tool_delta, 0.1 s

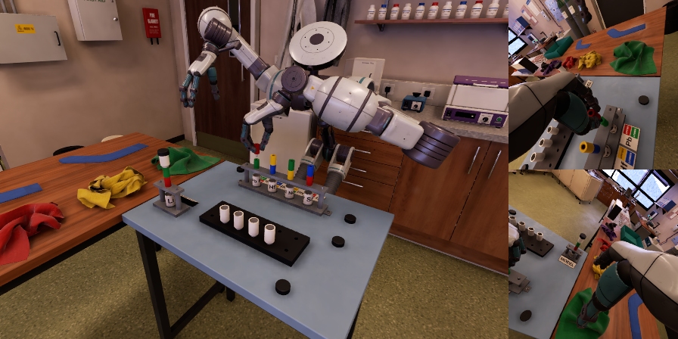R -188 223 1037, 0 100 0, -59 0 -81, 119, tips 21 -14 152, 30 130 154, 6 130 155. L 14 354 898, 0 100 3, 99 -1 16, 9, tips 21 -42 153, 34 -70 154, 9 -72 154. Camera 1374, 0 45 90, 100 -1 0

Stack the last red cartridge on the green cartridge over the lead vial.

R500500500 L500500506500499500491t501486495i498507497m499507497
